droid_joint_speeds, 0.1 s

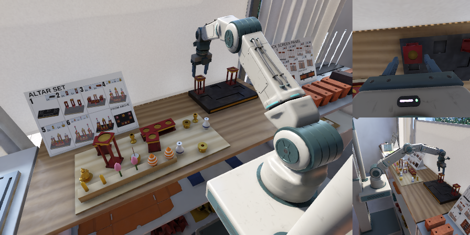R joints 6 53 -7 54 8 65 -13, 758 -102 165, 15 0 -99, 1 -100 0, 70. Torso joints 435. Base. Camera -99 413 587, 74 -30 -60, -41 -91 -6

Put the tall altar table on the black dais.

[-0.24, -0.46, 0.09, 0.75, -0.06, -0.32, -0.08, 0.36, 0.000, 0.000, 0.000, 0.00]
